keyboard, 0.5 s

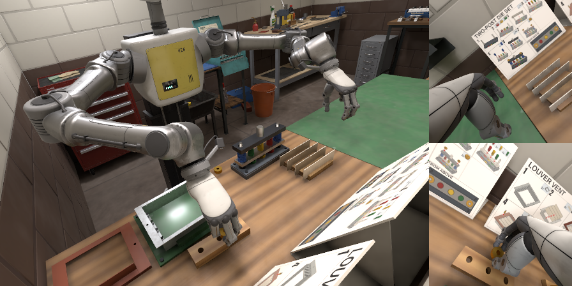R -35 458 346, 1 100 0, 49 -1 -87, 20, tips 15 30 134, 28 65 136, 7 66 135, -11 44 62. L 383 401 757, 0 100 0, -50 0 87, 60, tips 12 -13 134, 25 -88 136, 7 -89 135, -11 -43 71. Base. Camera 534, -7 53 85, 99 13 0

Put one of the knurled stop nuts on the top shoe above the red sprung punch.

R> d65 r34 w98 q5 x15 ring 0 2 -1
